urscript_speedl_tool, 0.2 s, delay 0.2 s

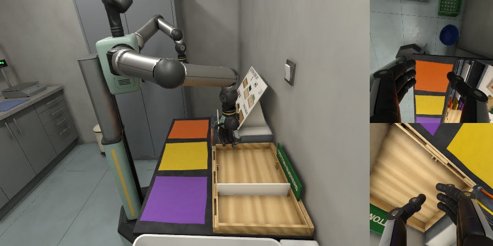R 154 549 829, 2 100 -1, -58 2 82, 22, tips 0 -21 145, 23 18 147, 0 19 147, -23 19 146. L -46 411 1450, 0 100 0, 99 0 -11, 65, tips 0 42 145, 23 -40 147, 0 -40 147, -23 -40 147. Base. Camera 682, -5 45 89, 99 11 0

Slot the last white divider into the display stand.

speedl(in_tool([-0.134, 0.172, -0.003, 0.10, -0.05, -0.68]), a=5) # right
rq_move(212) # right
set_thumb([0.000, 0.000, 0.000]) # right
set_index([0.000, 0.000, 0.000]) # right
set_middle([0.000, 0.000, 0.000]) # right
set_ring([0.000, 0.000, 0.000]) # right
speedl(in_tool([0.000, 0.000, 0.000, 0.00, 0.00, 0.00]), a=5) # left
rq_move(125) # left
set_thumb([0.000, 0.000, 0.000]) # left
set_index([0.000, 0.000, 0.000]) # left
set_middle([0.000, 0.000, 0.000]) # left
set_ring([0.000, 0.000, 0.000]) # left
set_base([0.000, 0.000, 0.00])
